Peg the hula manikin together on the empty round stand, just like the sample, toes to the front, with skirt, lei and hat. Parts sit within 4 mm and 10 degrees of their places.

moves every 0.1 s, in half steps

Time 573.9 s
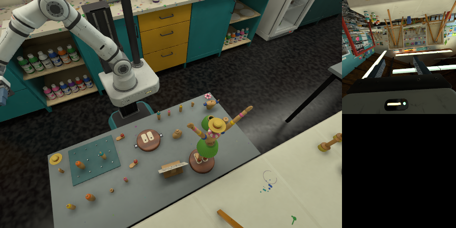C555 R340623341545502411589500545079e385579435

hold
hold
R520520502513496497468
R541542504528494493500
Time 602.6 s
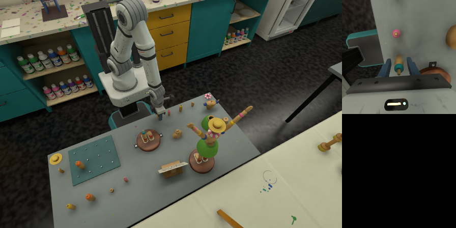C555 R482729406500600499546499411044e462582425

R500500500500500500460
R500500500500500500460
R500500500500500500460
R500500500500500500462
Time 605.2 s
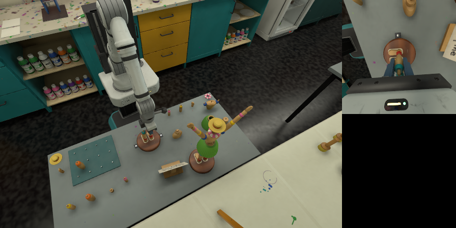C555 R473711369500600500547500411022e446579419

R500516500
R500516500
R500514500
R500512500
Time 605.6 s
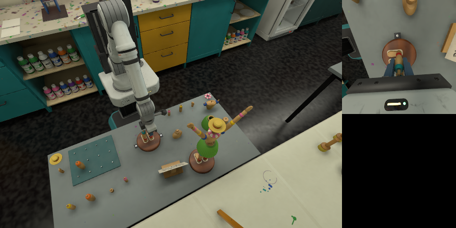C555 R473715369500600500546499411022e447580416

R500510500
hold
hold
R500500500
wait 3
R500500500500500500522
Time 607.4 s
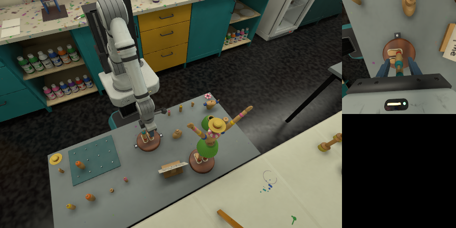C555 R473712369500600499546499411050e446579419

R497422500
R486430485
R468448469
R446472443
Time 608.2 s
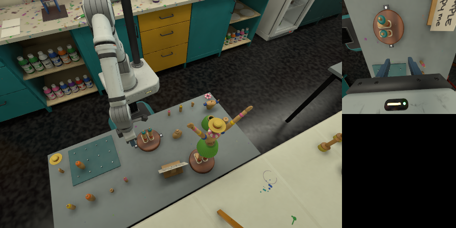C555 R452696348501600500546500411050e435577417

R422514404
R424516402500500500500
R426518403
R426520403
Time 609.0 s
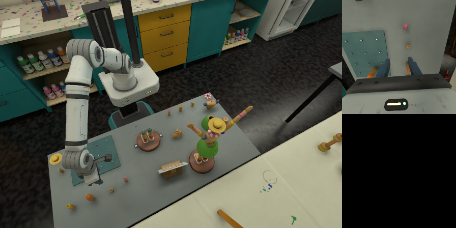C555 R420703306501600501546500411050e422599386

R438524401
R446522415
R460520435
R477510464
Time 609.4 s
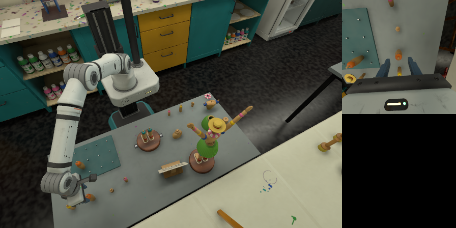C555 R408708287501600501546500411050e417616374

hold
hold
hold
R497520502
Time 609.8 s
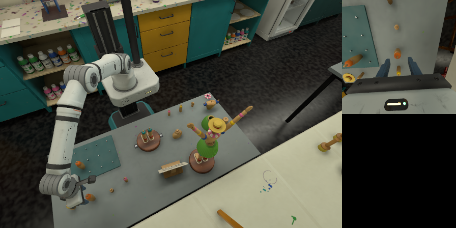C555 R407709286500600500546500411050e416617373

R492538506
R492552506
R497556502
R501556502
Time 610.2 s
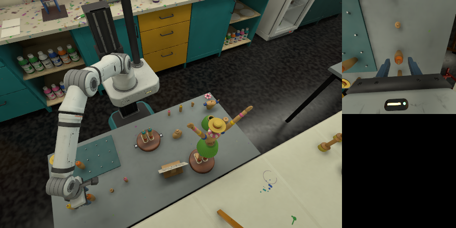C555 R406720287500600500546500411050e415621371

R501550502
R501544502
R500536500
R500522500
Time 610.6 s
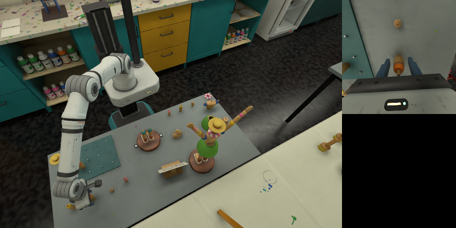C555 R406729287500600500546500411050e415626368

hold
hold
hold
R500500500498500501460
R498500501498500501460
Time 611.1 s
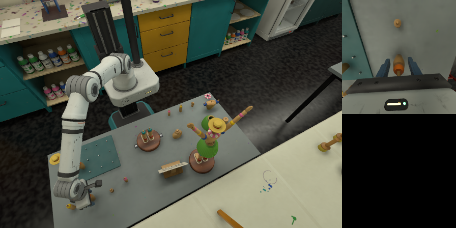C555 R406729287500600500546500411050e415626368

R500498500500500500460
R500498500500500500460
R500500500500500500467
hold
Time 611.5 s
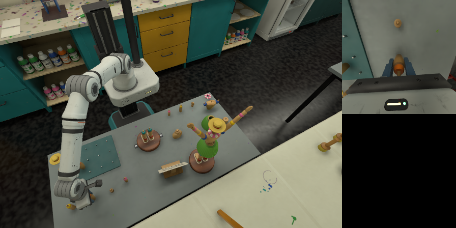C555 R406729287500600500546500411028e415625368

hold
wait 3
R502480503
R509462511
R527454537
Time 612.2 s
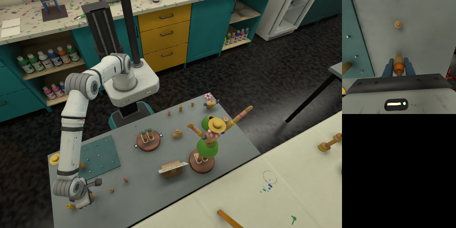C555 R407727288500600499546499411028e416622370

R545460564
R560460583
R567460592
R570460595
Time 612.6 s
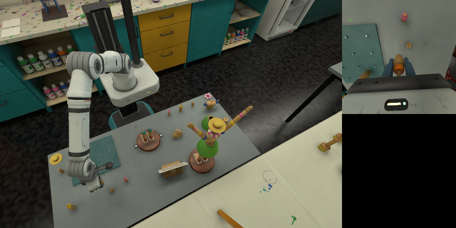C555 R419717305500600499546499411028e422605381

R570460595
R570460595
R570460593
R570458593
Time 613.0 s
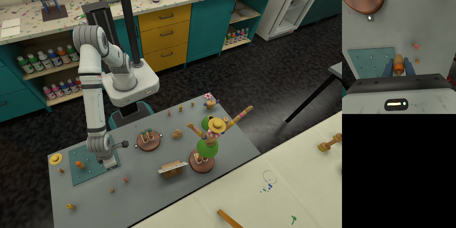C555 R434708325500600499546499411028e429590396

R568458594
R567456595
R565456594
R565456594
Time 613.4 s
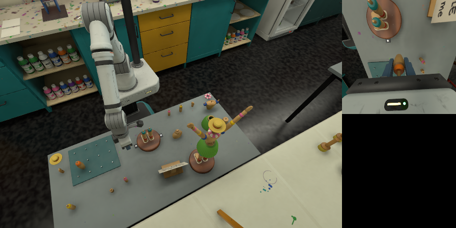C555 R449699345500600499546499411028e434579414

R564458592503500500500
R554464579
R540472560
R521484534
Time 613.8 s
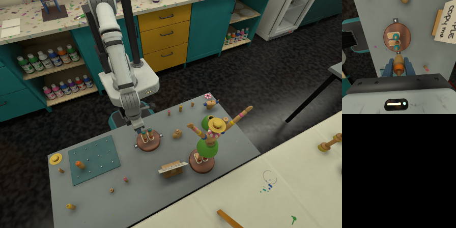C555 R460692362499600499546500411028e436573429

hold
hold
hold
R511504504499500498500
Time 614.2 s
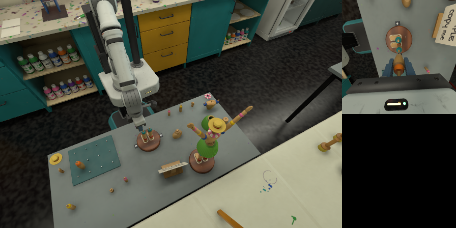C555 R461691364500600500546500411028e436572430

R521508507
R518512506
R508512504
R501514502
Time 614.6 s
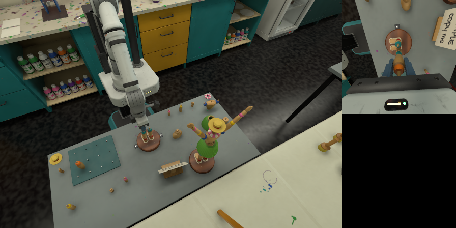C555 R465693365500600500547499411028e437573429

R498514501
R500514500
R500514500
R500512500
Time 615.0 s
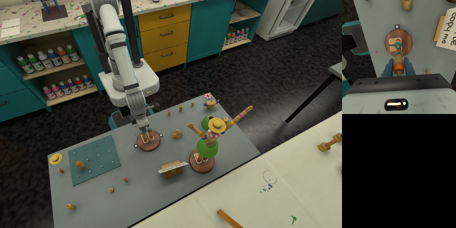C555 R465697365500600500546499411028e438574427

R500510500
hold
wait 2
R500502500500500500522
hold
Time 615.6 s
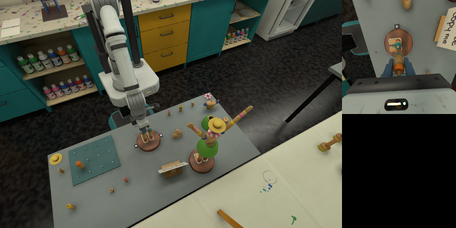C555 R465698365500600499547499411028e438574426

hold
hold
hold
hold
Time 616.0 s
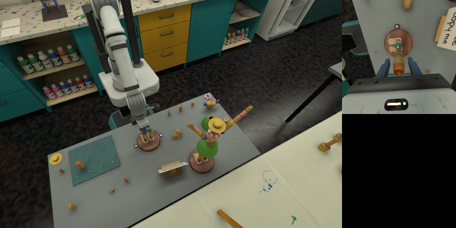C555 R465698365500600499547499411050e438574426

hold
hold
R500480500
R500456500
R498434501
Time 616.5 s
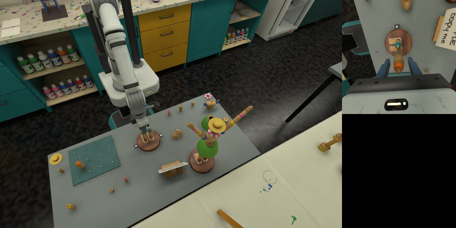C555 R465693365500600499547499411050e437573429

R496426498
R481446489
R461478480
R434510465
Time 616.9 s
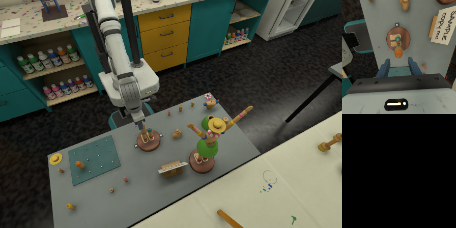C555 R460682363501600499546499411050e433571435

R412528452
R400538446
R397538446
R394536446
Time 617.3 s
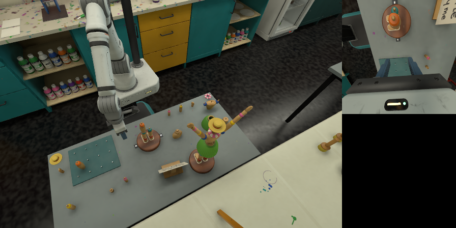C555 R440689352501600500546499411050e429574425

R394534446
R393534444
R393532444
R393532444
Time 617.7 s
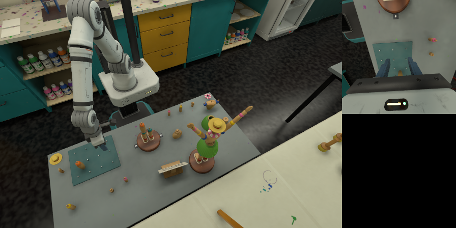C555 R417696340501600500546499411050e421579412

R394532446
R394532446
R397530446
R412528452
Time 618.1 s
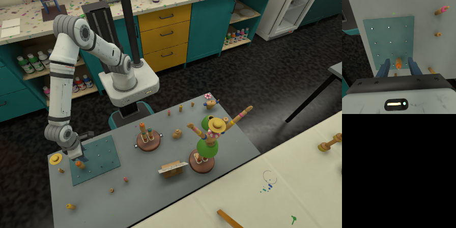C555 R394703329501600500546500411050e411588400

R432522465
R462512481
hold
hold
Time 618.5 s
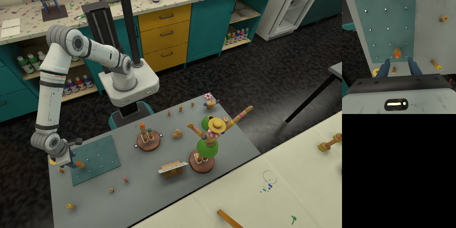C555 R384706324500600500547500411050e406592396

R500500500
R500504500
R497518505
R493536508
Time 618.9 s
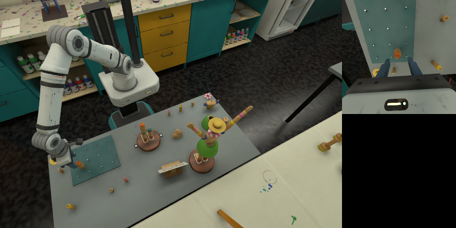C555 R384707324500600499547500411050e405593395

R495550507
R500556503
R500554500
R500550500
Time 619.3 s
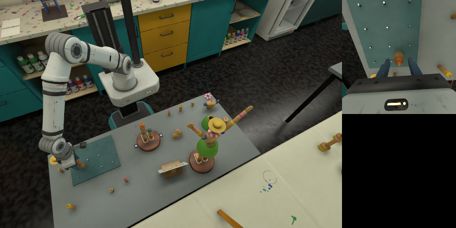C555 R383718325500600500546500411050e404598390

R500544500
R501536502
R501520502
R500506500
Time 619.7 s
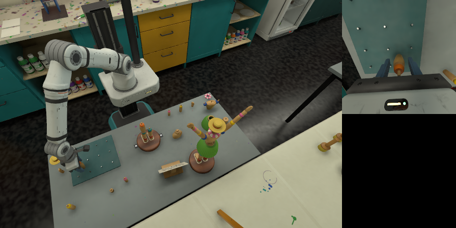C555 R384727325500600500547500411050e403602387

hold
hold
R500500500500500500460
R500500500500500500460
R500500500500500500460
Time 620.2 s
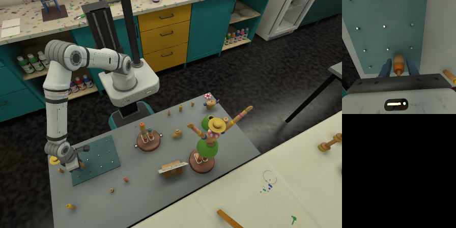C555 R383727325500600500547500411037e403602387

R500500500500500500460
hold
hold
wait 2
R504480505
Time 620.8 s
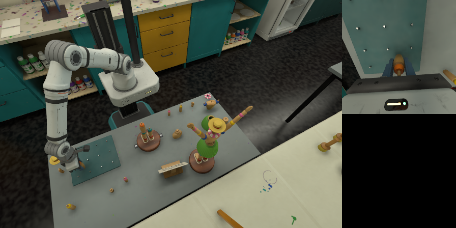C555 R383727325500600500547500411028e403602387

R511462511
R537458532
R563464552
R580466567
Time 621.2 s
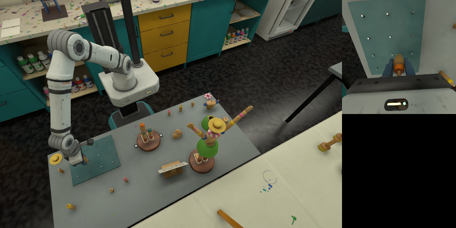C555 R391719331500600499547499411028e408593394

R588464576
R590464579
R588464581
R588466581
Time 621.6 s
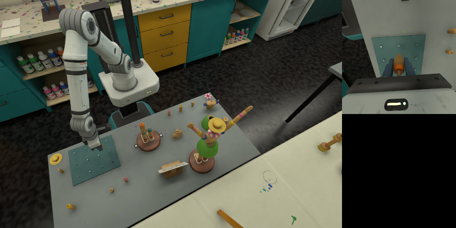C555 R410712348500600499547499412028e418582408

R588464581
R589462578
R589462578
R590462577
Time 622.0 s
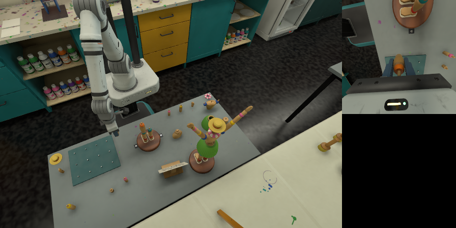C555 R430704365500600499547499412028e427574425

R592460573
R597458566
R600458556
R603462531
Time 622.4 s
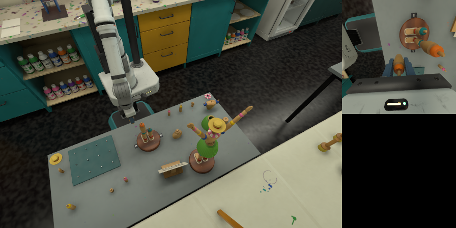C555 R451695380500600499546499411028e430569441

R602468504
R584480475
R561492458502500499500
R533498467
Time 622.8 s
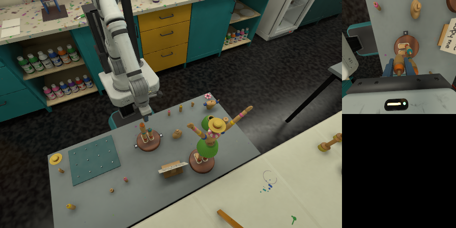C555 R467691378500600499547500411028e436570438

hold
hold
hold
R505502486
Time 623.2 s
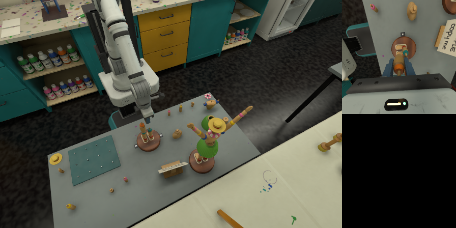C555 R470690375500600500547500411028e436571437

R512504476
R513506472
R512508476
R506508485
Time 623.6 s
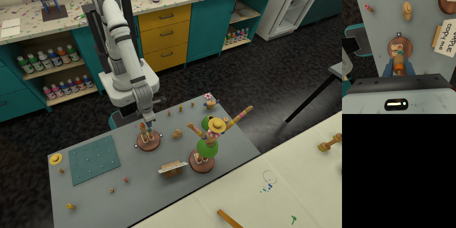C555 R472692370500600500547500411028e439572432

R503510495
R500512500
R500514500
R500514500
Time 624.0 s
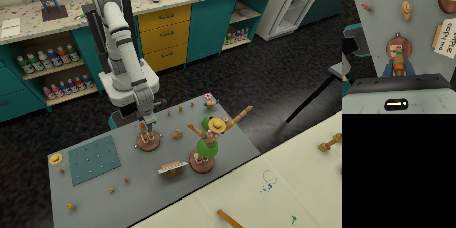C555 R473694369500600500547500411028e440573430

R500514500
R500512500
R500510500
hold
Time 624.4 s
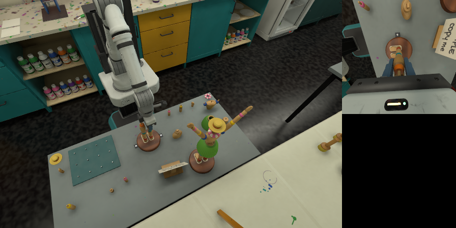C555 R473697369500600500547500411028e441574428

hold
hold
R500500500500502500522
hold
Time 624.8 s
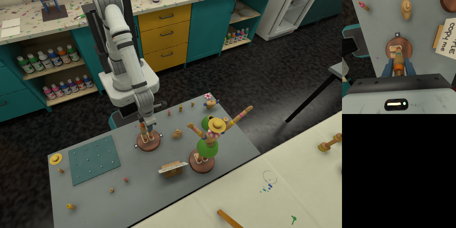C555 R473697369500600500546500411035e441574428

hold
hold
hold
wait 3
R500480500500500500512
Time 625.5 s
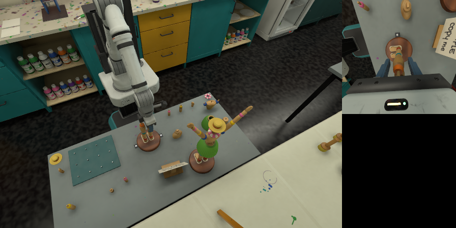C555 R473697369500600500546500411050e441574428

R500458500
R498434501
R501426502
R515448509
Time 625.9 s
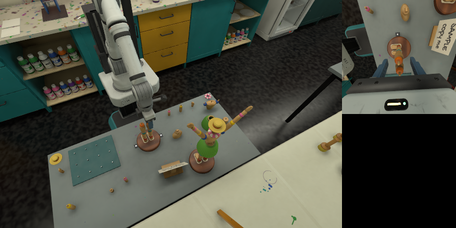C555 R473685369500600499546499411062e437571435

R532484518500498500500
R555526525500494500500
R576558529500492500500
R586576522500490500500
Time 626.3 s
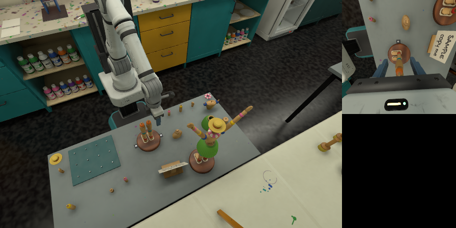C555 R481686373500600499548499412062e442572434

R587584511500490500500
R586586503502490499500
R585584502502492499500
R574570503500494500500
